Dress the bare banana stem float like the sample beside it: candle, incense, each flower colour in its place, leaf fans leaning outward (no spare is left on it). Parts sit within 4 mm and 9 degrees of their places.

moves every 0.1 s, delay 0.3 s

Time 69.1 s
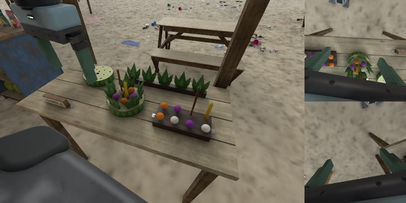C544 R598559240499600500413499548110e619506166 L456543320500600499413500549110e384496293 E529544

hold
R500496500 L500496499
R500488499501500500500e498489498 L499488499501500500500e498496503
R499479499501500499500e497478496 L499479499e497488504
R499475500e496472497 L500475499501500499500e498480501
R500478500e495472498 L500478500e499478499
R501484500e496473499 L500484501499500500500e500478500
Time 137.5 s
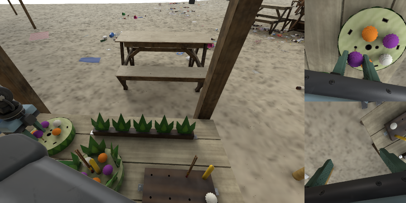C542 R600562258499600500408499539110e627506186 L384621334510600500509499600033e357551261 E523542

L500506500
L500507500
L500509500
L500510500
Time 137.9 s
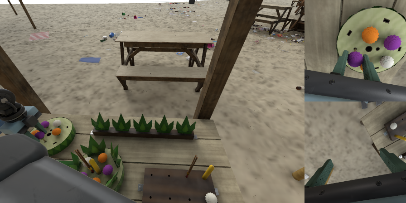C542 R600562258499600500408499539110e627506186 L384623333510600500509499600033e357551262 E523542

L500510500
L500508500
L500506500
hold
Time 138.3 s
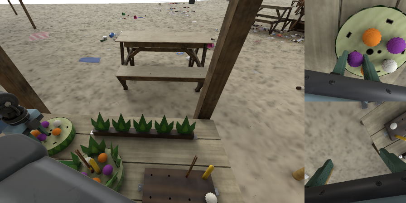C542 R600562258499600500408499539110e627506186 L384628333510600500509499600033e357551263 E523542

hold
hold
L500500500499500500511
hold
L500500500500500500500
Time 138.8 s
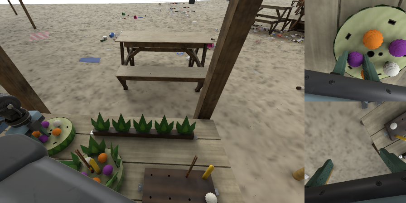C542 R600562258499600500408499539110e627506186 L384629333510600500509499600033e357551263 E523542

hold
hold
hold
L499492500500500500497
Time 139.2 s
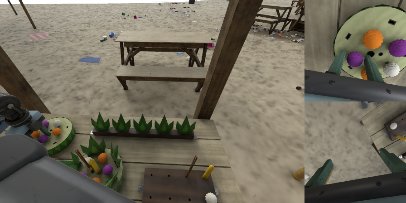C542 R600562258499600500408499539110e627506186 L384629333510600499509500600044e357550264 E523542

L499483500e499503493
L500475502500500500497
L502471505
L511473515498500501497
L522478525497500501500
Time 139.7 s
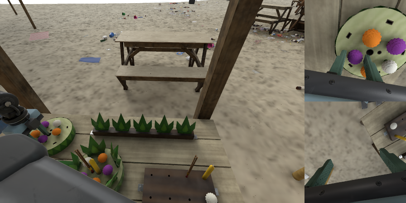C542 R600562258499600500408499539110e627506186 L384624333510600499509500600038e357551262 E523542

L531485532495500502497
L536489535493499503500
L541491533492499504497
L544491529491499504500
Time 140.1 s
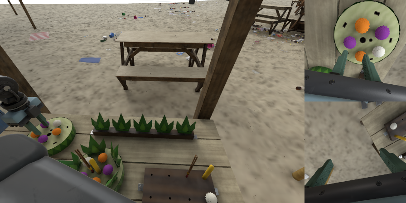C542 R600562258499600500408499539110e627506186 L390613341509600496509503600032e360549275 E523542

L547491522491499503500
L549491517492499503500e532492544
L551492510492500503500
L552492506493500503500
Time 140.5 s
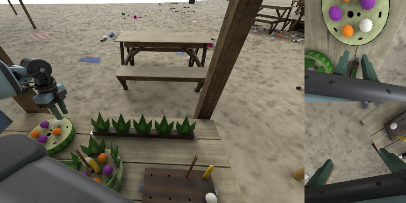C542 R600562258499600500408499539110e627506186 L408609355503599483507516598029e372547299 E523542

L547497502495500502500
L539500501497500501500
L526503499
L515506498
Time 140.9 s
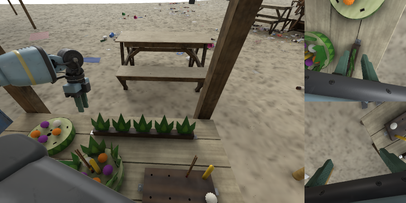C542 R600562258499600500408499539110e627506186 L433606359498596472506528596029e386544314 E523542

L506505498
hold
hold
hold
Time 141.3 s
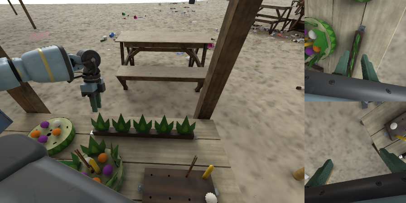C542 R600562258499600500408499539110e627506186 L441608358498595470506530595029e391545318 E523542

hold
L500504501500499500500
L499509500
L499516498
L499521495
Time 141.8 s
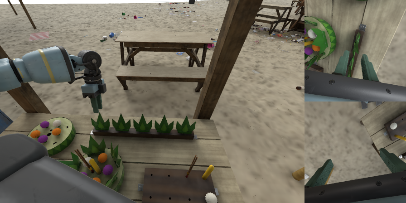C542 R600562258499600500408499539110e627506186 L441609358498596470505530595029e391545318 E523542

L500526493e499504499
L500527492
L500525492
L499522493
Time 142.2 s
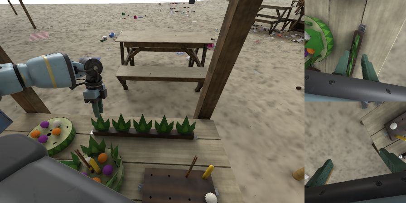C542 R600562258499600500408499539110e627506186 L441618356498595470505530595029e390547318 E523542

L499515496
L500509497
hold
hold
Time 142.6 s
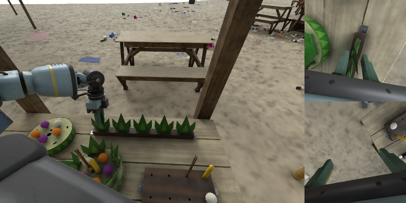C542 R600562258499600500408499539110e627506186 L441627353499595470505530595029e390550317 E523542

hold
L500500500500499500497
hold
L500500500500500500497
hold
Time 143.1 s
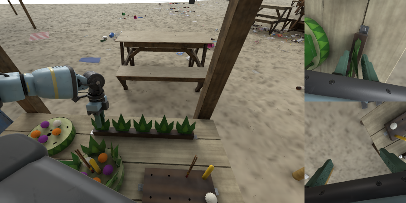C542 R600562258499600500408499539110e627506186 L441628353499595470505530595029e390551317 E523542

L500500500500500500497
hold
L500500500500500500497
hold
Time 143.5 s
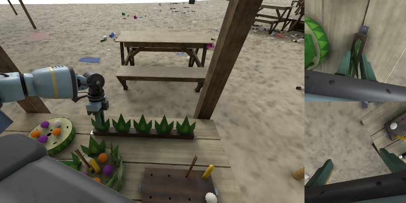C542 R600562258499600500408499539110e627506186 L441628353499595470504530595020e390551317 E523542

L500500500500500500497
hold
L500500500500500500497
hold
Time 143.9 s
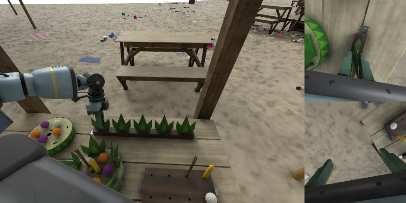C542 R600562258499600500408499539110e627506186 L441628353499595470504530595015e390551317 E523542

hold
hold
L500494500
L500486501
L499476501
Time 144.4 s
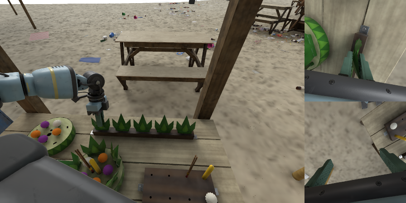C542 R600562258499600500408499539110e627506186 L441628353499595470504530595015e390551317 E523542

L497470502
L488472507
L477479514500499500500
L467485520500497500500
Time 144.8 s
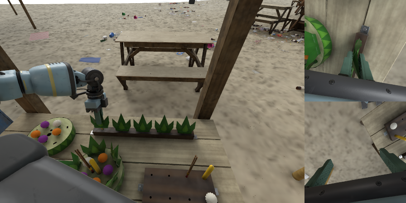C542 R600562258499600500408499539110e627506186 L440620353499596470504530595015e388548316 E523542

L460489524500496500500
L456491523500496500500
L455492519500495500500
L454493513500495501500
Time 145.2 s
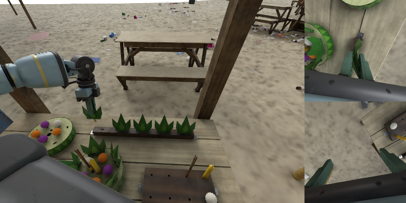C542 R600562258499600500408499539110e627506186 L427611362500596471501529596015e386546314 E523542

L452494508500495501500e492496493
L451494502500495500500
L451494496501495500500
L452497492500496501500
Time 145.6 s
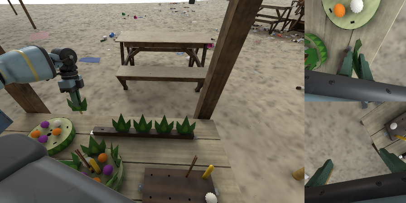C542 R600562258499600500408499539110e627506186 L409608368502595470495530595015e383545311 E523542

L457503491500497501500
L467511493500498500500
L477517496500499500500
L488517498
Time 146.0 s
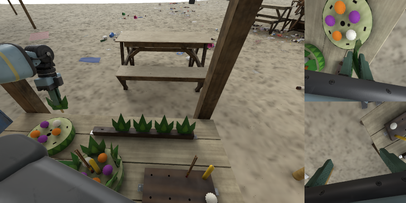C542 R600562258499600500408499539110e627506186 L388606366504596471488530595015e377546305 E523542

L495513499
L499507500
hold
hold
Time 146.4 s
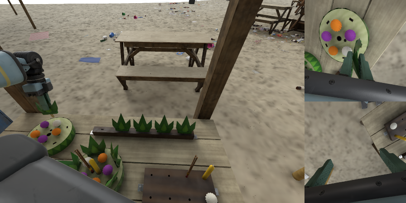C542 R600562258499600500408499539110e627506186 L379613364504596471487530595015e376547304 E523542

hold
L500502500
L500504500501499501500
L500505500
L500505499500499501500
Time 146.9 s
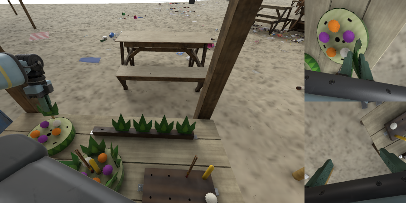C542 R600562258499600500408499539110e627506186 L379614364504596471487529595015e376548304 E523542

L500506500
L500506500
L500506500
L500506500
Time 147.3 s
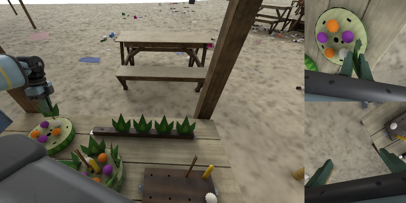C542 R600562258499600500408499539110e627506186 L379616364503596472485529595015e376548304 E523542

L500507500
L500508500
L500510500
L500510500
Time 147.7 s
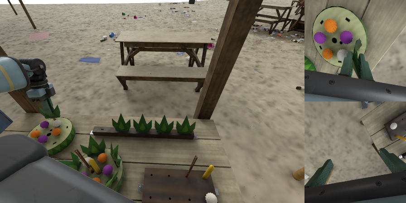C542 R600562258499600500408499539110e627506186 L379619364503596471485529595015e377549305 E523542

L500508500
L500506500
hold
L500501500
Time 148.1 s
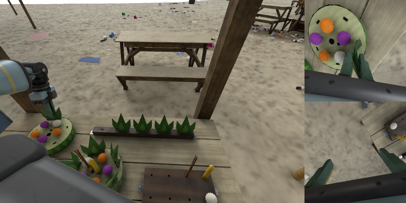C542 R600562258499600500408499539110e627506186 L379623364503596471485529595015e377550306 E523542

hold
hold
L500500500500500500513
hold
hold
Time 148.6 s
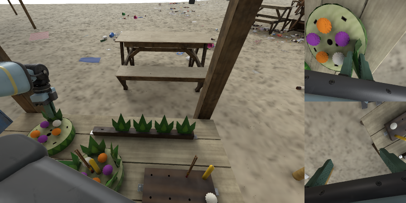C542 R600562258499600500408499539110e627506186 L379624364503596472485529595015e377550306 E523542

hold
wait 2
L500492502
L500483505
L499470509
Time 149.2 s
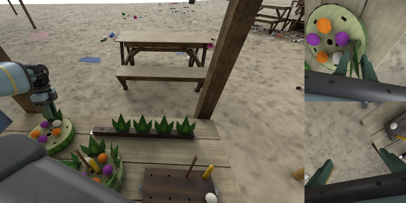C542 R600562258499600500408499539110e627506186 L379624364503596472485529595028e377550306 E523542

L500460512
L504459512
L511464510e508486508
L525472506
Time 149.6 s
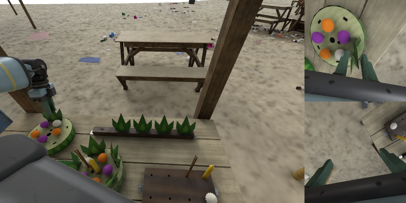C542 R600562258499600500408499539110e627506186 L379614367503596472485528595028e379548307 E523542

L538480502
L547488500500501500500
L552491499
L553495497500501500500
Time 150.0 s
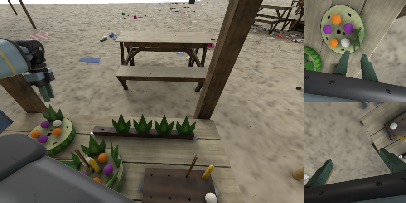C542 R600562258499600500408499539110e627506186 L387600371503596472485528595028e381543310 E523542

L553497496500502500500
L553499496500503499500
L553500496e516496514
L553501495499502499500e518495514
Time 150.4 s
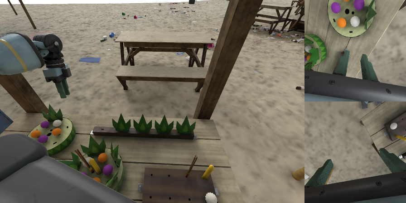C542 R600562258499600500408499538110e627506186 L409597370502596472486528595028e384542313 E523542

L553501495500503500500
L553502495500503500500
L553503495500502499500
L553503495500502499500
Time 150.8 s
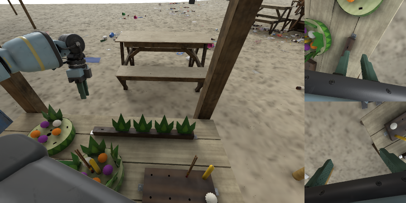C542 R600562258499600500408499539110e627506186 L435597367501596472491528595028e392541318 E523542

L552504494500503499500
L552504494500503500500
L553503495500502500500e535499514
L553504495500502499500e537499513
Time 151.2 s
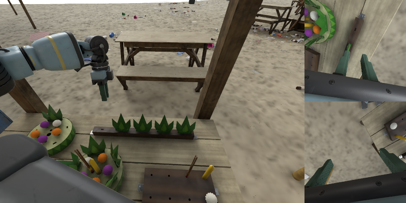C542 R600562258499600500408499539110e627506186 L456598365501596471494529596028e404541325 E523542

L553504494500503499500e539499511
L553504494500503500500
L552504494500502500500
L552505494500502499500
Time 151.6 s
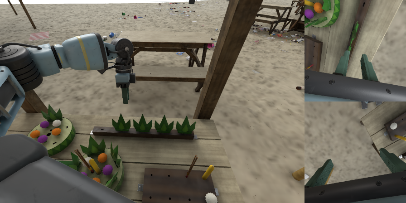C542 R600562258499600500408499539110e627506186 L482600362500596471499529596028e421541331 E523542

L553504494500503499500
L553505494
L552505494500502500500
L552506494
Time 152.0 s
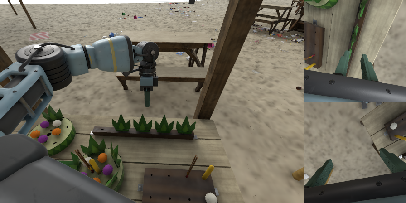C542 R600562258499600500408499539110e627506186 L502602359499596471502529596028e441542333 E523542

L551506494
L546506494
L539507494
L527507496
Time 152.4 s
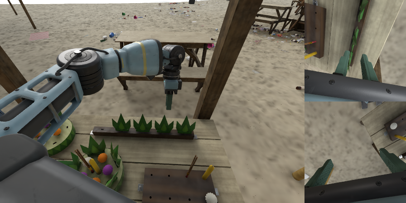C542 R600562258499600500408499539110e627506186 L525604356498595470504530595028e465545329 E523542

L516506497501501500500
L506504499
hold
L500500501
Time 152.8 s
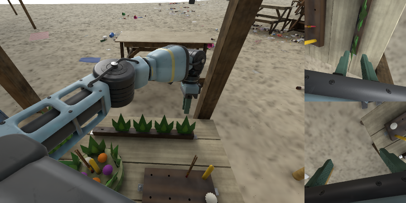C542 R600562258499600500408499538110e627506186 L541607354498596471505529595028e481548322 E523542

hold
hold
L499504498
L499509497
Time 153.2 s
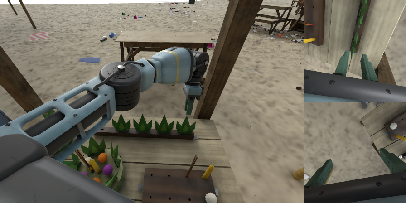C542 R600562258499600500408499539110e627506186 L541608354498596471505529596028e482549322 E523542

L498516495499499499500
L499522492
L499527491
L500528491
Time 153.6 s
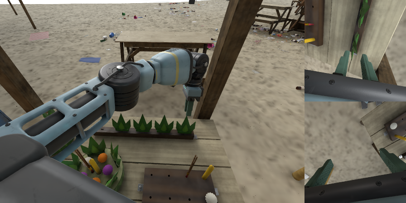C542 R600562258499600500408499539110e627506186 L541610353498596471505529596028e480550323 E523542

L500526492
L500522493
L500515496
L500509498
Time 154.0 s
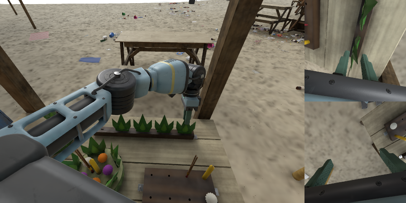C542 R600562258499600500408499539110e627506186 L541623348499595470504530595028e477556324 E523542

hold
hold
L500500500500500500497
hold
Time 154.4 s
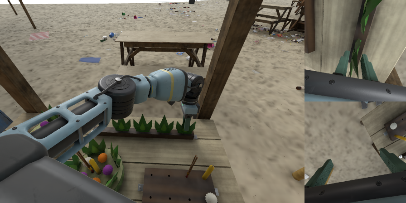C542 R600562258499600500408499539110e627506186 L541628347499595470504530595028e477559323 E523542

hold
L500500500500500500497
hold
L500500500500500500497
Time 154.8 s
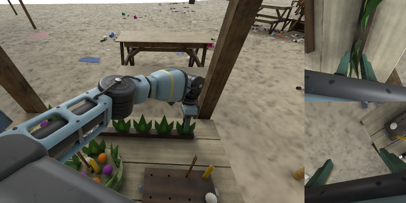C542 R600562258499600500408499539110e627506186 L541628347499595470504530595025e477559324 E523542

hold
L500500500500500500497
hold
L500500500500500500497
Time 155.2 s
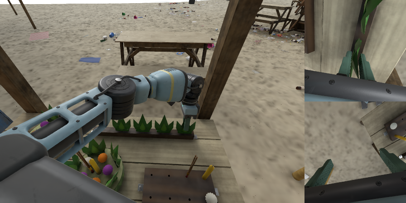C542 R600562258499600500408499539110e627506186 L541628347499595470504530595019e477559324 E523542

hold
L500500500500500500497
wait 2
L500492500
L499481500
L499466500
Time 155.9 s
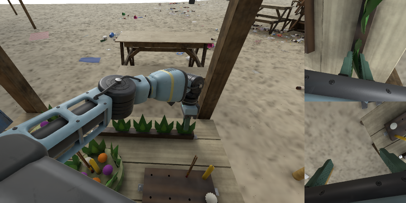C542 R600562258499600500408499539110e627506186 L541628347499595470504530595015e477559324 E523542

L499455499500501500500
L496448500500504500500
L492446500500508500500
L486447500499511500500
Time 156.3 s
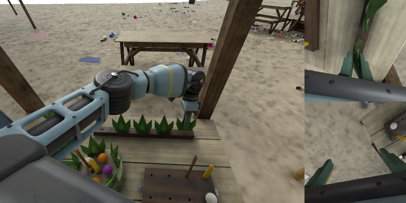C542 R600562258499600500408499539110e627506186 L540614347499596470505530595015e474551326 E523542

L479450500499514501500
L472458500500517500500
L467467501500518500500
L463478502499519501500
